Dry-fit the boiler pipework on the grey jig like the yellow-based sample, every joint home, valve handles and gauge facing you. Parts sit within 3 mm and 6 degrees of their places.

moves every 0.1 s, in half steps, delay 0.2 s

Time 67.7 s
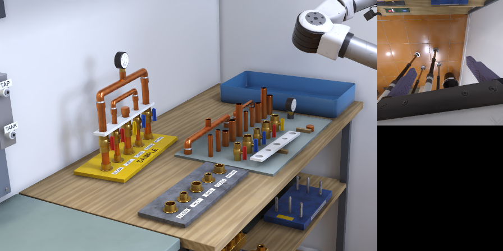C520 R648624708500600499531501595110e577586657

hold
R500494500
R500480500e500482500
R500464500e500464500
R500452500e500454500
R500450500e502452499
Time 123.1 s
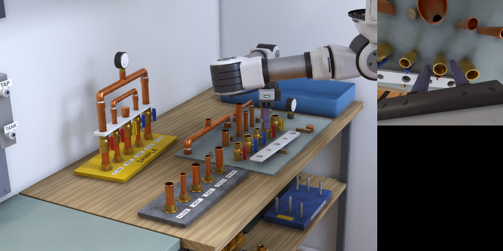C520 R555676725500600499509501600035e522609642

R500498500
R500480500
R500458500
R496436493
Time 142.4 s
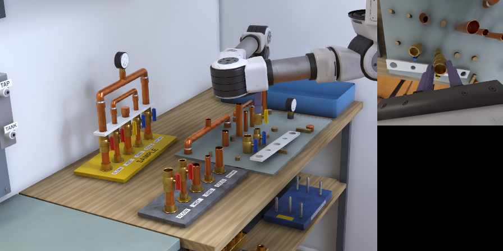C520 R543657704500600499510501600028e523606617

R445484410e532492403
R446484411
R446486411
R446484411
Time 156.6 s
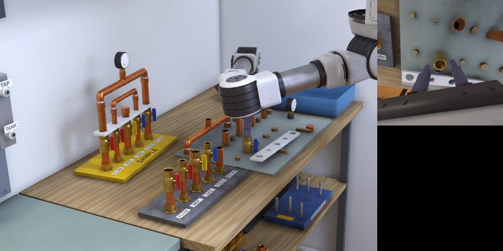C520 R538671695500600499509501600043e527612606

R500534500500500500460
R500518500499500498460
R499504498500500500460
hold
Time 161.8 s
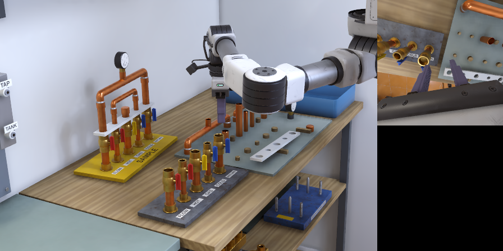C520 R520648676500600499509501600034e535600586

R529508602
R527510604
R527512604
R527512601
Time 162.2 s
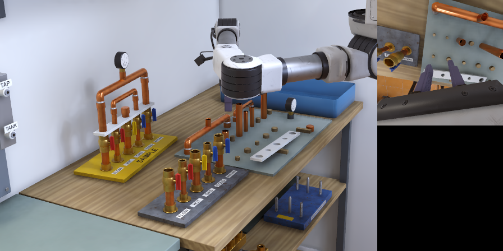C520 R525649696500600499509501600034e525599607

R527512601e484508600
R527514601e490510604
R525516595e497512596
R520518581e502508584
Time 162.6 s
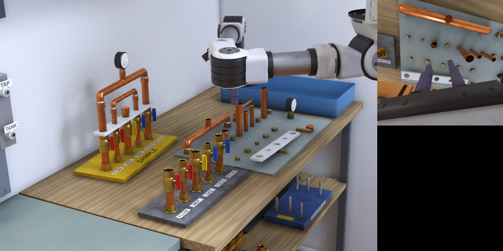C520 R531653720500600499509501600034e521600629

R514520552
R507520526
R502514509
hold
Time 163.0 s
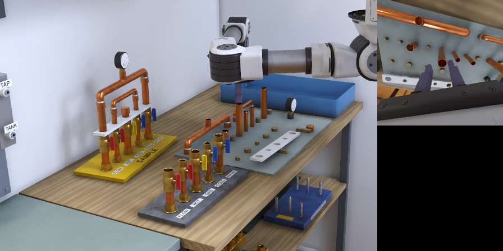C520 R533656730500600499509501600034e522602642

hold
hold
R500532500
R500562500
R500566500
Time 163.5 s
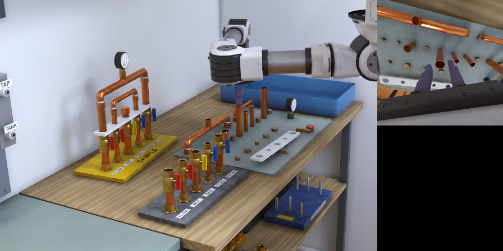C520 R534658730500600499509501600034e522603642

R500548500
R500524500
hold
hold
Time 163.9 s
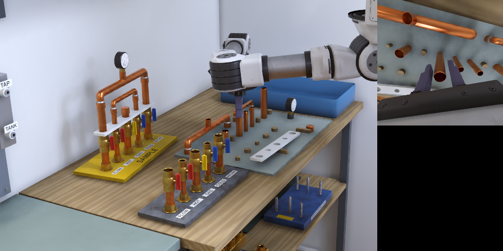C520 R534670730500600499509501600034e522608642

R499500498500500500466
hold
R500500500
hold
hold
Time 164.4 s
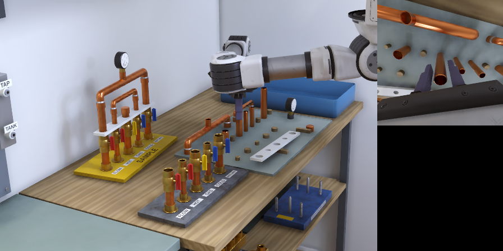C520 R534670730500600499509501600032e522608642

hold
R500496500
R500480500
R499460498
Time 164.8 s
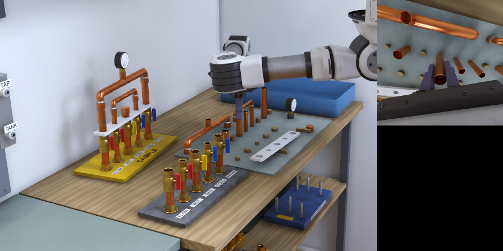C520 R534670730500600499509501600021e522608642

R497444487
R489434472
R479436446
R469444426e499480429
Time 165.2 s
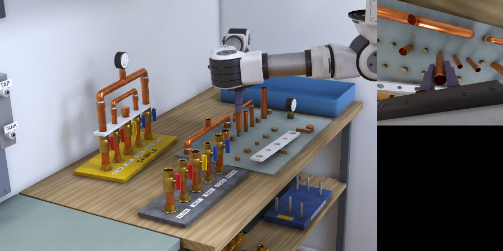C520 R533661729500600499509501600021e521602639

R465458411
R462468405
R461476404
R460480402
